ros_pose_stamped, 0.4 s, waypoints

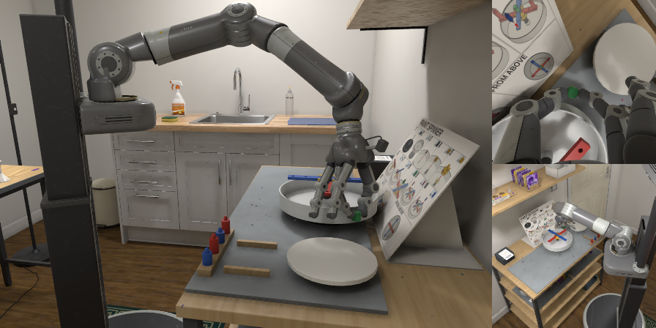R 562 -506 90, -8 -32 -94, -98 -13 13, 17, tips 0 -23 176, 30 99 174, 0 17 178, -30 100 174. Base. Camera 33 -1181 416, 34 91 -25, 93 -36 -2
pose: {position: {x: 0.5618, y: -0.5056, z: 0.0901}, orientation: {x: 0.748, y: -0.642, z: 0.076, w: 0.151}}
gripper: {position: 0.0175}
thumb: {thumb_x: 0.0000, thumb_y: -0.0233, thumb_z: 0.1757}
index: {index_x: 0.0303, index_y: 0.0994, index_z: 0.1741}
middle: {middle_x: 0.0000, middle_y: 0.0174, middle_z: 0.1780}
ring: {ring_x: -0.0303, ring_y: 0.1001, ring_z: 0.1740}
base: {forward: 0.0000, left: 0.0000, turn_left: 0.000}

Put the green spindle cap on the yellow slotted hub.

pose: {position: {x: 0.5650, y: -0.4480, z: 0.1398}, orientation: {x: 0.827, y: -0.537, z: 0.094, w: 0.142}}
gripper: {position: 0.0021}
thumb: {thumb_x: 0.0000, thumb_y: -0.0168, thumb_z: 0.1736}
index: {index_x: 0.0303, index_y: 0.0963, index_z: 0.1755}
middle: {middle_x: 0.0000, middle_y: 0.0069, middle_z: 0.1740}
ring: {ring_x: -0.0303, ring_y: 0.0966, ring_z: 0.1755}
